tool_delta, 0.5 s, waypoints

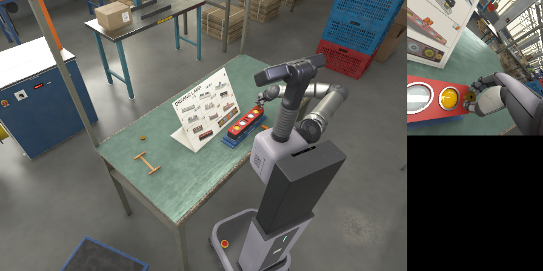R 341 1018 1178, 1 100 -1, -16 1 99, 19, tips 13 22 104, 21 54 106, 5 55 104, -8 36 47. Base. Camera 1915, 1 74 68, 100 -1 0

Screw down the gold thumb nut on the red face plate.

R498501500499501601501t500499500i500501500m500501500r500499500 B500500500
